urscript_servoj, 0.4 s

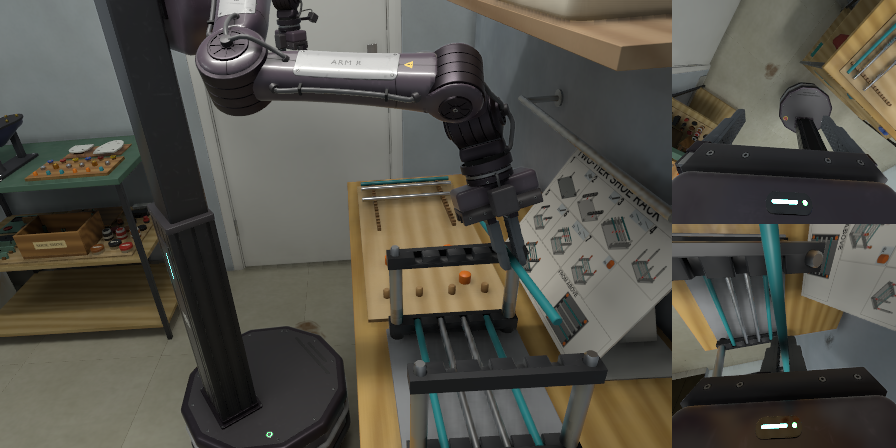R joints -46 40 57 88 -63 -45 -28, 176 -707 232, 3 -38 -92, 86 -47 23, 11. L joints 105 61 -118 125 -74 -2 152, 371 243 333, 0 0 -100, 0 -100 0, 110. Torso joints 945. Base. Camera -328 -1053 634, 46 74 -49, 82 -56 -8
servoj([-0.8113, 0.6961, 0.9897, 1.5383, -1.0953, -0.7811, -0.4820]) # right
rq_move(229) # right
servoj([1.8348, 1.0635, -2.0639, 2.1782, -1.2830, -0.0410, 2.6486]) # left
rq_move(0) # left
set_torso([0.945])
set_base([0.000, 0.000, 0.0000])

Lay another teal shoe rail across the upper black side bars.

servoj([-0.7879, 0.7223, 0.9308, 1.3953, -0.9368, -0.7601, -0.5426]) # right
rq_move(238) # right
servoj([1.8349, 1.0659, -2.0647, 2.1783, -1.2829, -0.0415, 2.6463]) # left
set_base([0.000, 0.000, -0.0003])
